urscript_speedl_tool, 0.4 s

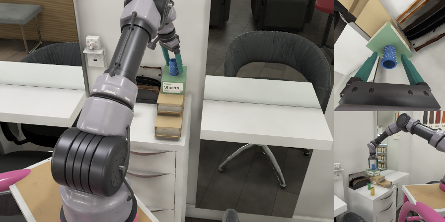R 35 696 1315, 21 97 16, -61 0 79, 70. Camera 875, 0 57 82, 100 -1 0

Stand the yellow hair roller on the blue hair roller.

speedl(in_tool([0.063, 0.000, -0.017, 0.00, 0.00, 0.00]), a=5)
rq_move(32)
